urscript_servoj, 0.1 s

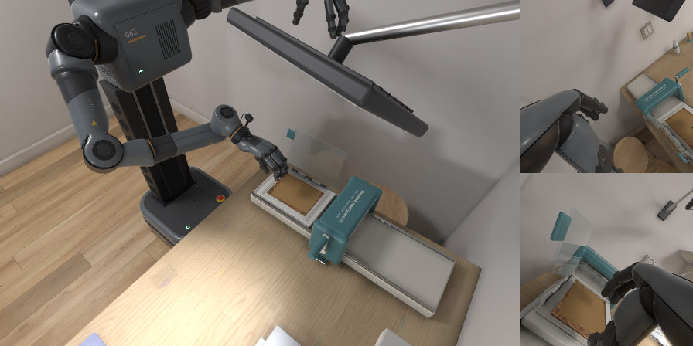R joints 42 32 -76 101 -18 -74 94, 590 10 114, 47 -1 -88, 88 0 47, 55, tips 17 11 123, 27 82 125, 6 82 125, -16 83 121. L joints 73 71 -35 115 76 -97 55, 570 197 484, 0 0 -100, -100 0 0, 96, tips 17 13 122, 29 -106 123, 6 -107 125, -18 -107 121. Torso joints 655. Camera 958 -490 790, -44 51 -74, 77 63 -2
servoj([0.7362, 0.5656, -1.3183, 1.7600, -0.3225, -1.2881, 1.6319]) # right
rq_move(109) # right
set_thumb([0.017, 0.011, 0.123]) # right
set_index([0.027, 0.082, 0.125]) # right
set_middle([0.006, 0.082, 0.125]) # right
set_ring([-0.016, 0.083, 0.121]) # right
servoj([1.2762, 1.2416, -0.6078, 2.0124, 1.3192, -1.6986, 0.9664]) # left
rq_move(0) # left
set_thumb([0.017, 0.013, 0.122]) # left
set_index([0.029, -0.106, 0.123]) # left
set_middle([0.006, -0.107, 0.125]) # left
set_ring([-0.018, -0.107, 0.121]) # left
set_torso([0.655])

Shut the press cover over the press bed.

servoj([0.7228, 0.5766, -1.3154, 1.8231, -0.3276, -1.3347, 1.6126]) # right
rq_move(108) # right
servoj([1.2759, 1.2428, -0.6068, 2.0142, 1.3199, -1.6990, 0.9672]) # left
